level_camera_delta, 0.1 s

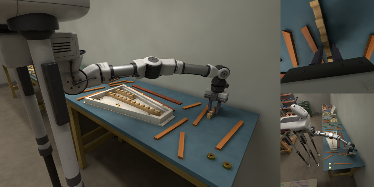R 412 445 800, 0 100 0, 75 0 -66, 31. Base. Camera 468, 0 39 92, 100 1 0

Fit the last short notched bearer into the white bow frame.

R500500500500500500469 B500500500
